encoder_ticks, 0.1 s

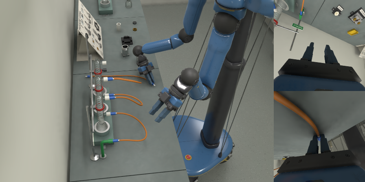R joints 2 0 77 30 -100 -127, 341 -115 819, -34 51 -79, -83 -56 0, 13. L joints 48 13 134 18 -104 -14, 443 515 1206, 65 27 -71, -38 93 0, 38. Torso joints 801. Base. Camera 643 1377 2213, -10 -71 -70, -99 12 1
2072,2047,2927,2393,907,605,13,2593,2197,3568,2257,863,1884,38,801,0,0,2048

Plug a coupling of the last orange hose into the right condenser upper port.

2072,2047,2927,2392,907,605,0,2593,2197,3568,2257,863,1884,38,801,0,0,2048
